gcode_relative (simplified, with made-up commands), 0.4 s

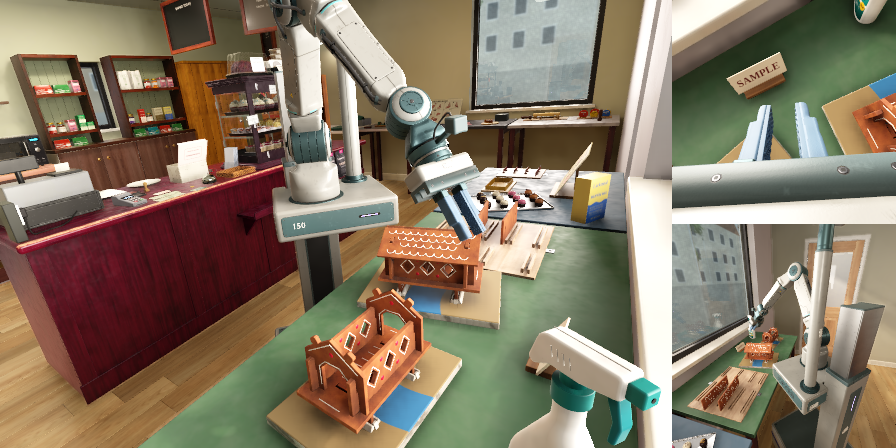R 612 183 204, 55 24 -80, 33 -94 -5, 20. Base. Camera 1108 -106 431, -93 14 -34, 18 98 -10

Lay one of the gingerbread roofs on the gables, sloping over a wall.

G91 G1 X-48.7 Y79.6 Z-6.8 A-1.0 B3.0 C-11.6 S20.4
